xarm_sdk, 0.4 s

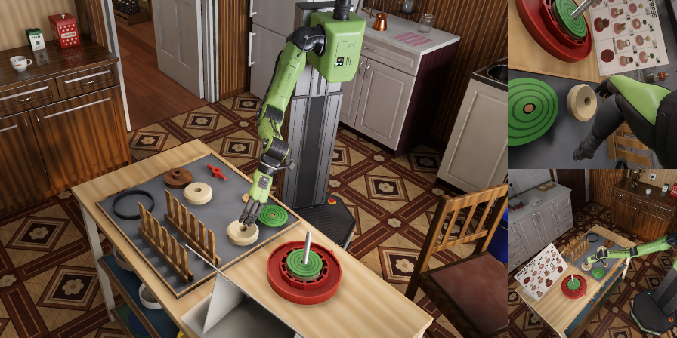R 582 -513 93, -26 -38 -89, 93 -35 -12, 96, tips 15 -20 119, 21 114 120, 4 114 121, -12 115 117. Base. Camera 1665 -849 1093, -77 24 -59, 28 96 3
arm.set_servo_cartesian([582.5, -512.8, 93.2, -172.1, 26.4, 73.0])
arm.set_gripper_position(850)
arm.move_thumb(14.9, -20.0, 118.8)
arm.move_index(21.2, 114.0, 119.6)
arm.move_middle(4.0, 114.5, 121.0)
arm.move_ring(-12.3, 114.7, 117.1)
base.move(0.0, 0.0, 0.0)

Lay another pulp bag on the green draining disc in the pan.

arm.set_servo_cartesian([589.8, -516.0, 85.6, -179.5, 17.5, 56.5])
arm.move_thumb(14.9, -20.3, 118.7)
arm.move_index(21.1, 114.1, 119.6)
arm.move_middle(3.9, 114.4, 121.1)
arm.move_ring(-12.4, 114.7, 116.6)
base.move(-0.1, 0.0, 0.0)
